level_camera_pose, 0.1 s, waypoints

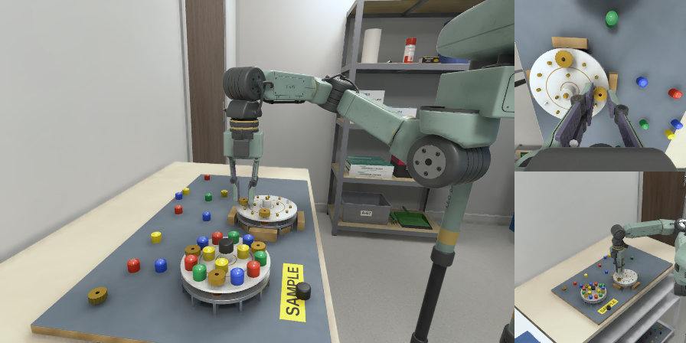R -26 232 594, 0 100 0, -100 0 9, 22. Base. Camera 315, 1 28 96, 100 -2 0
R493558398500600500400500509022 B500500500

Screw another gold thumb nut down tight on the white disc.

R493558398500600500408500540000 B500499500
